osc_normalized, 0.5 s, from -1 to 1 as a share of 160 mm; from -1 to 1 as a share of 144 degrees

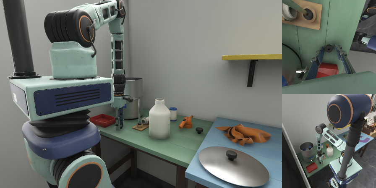R 348 195 24, 0 0 -100, -85 -52 0, 44. Base. Camera -176 -486 388, 71 68 -20, 69 -72 -1

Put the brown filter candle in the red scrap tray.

[0.002, 0.004, 0.353, 0.000, 0.001, -0.010, 0.36, 0.000, 0.000, 0.000]
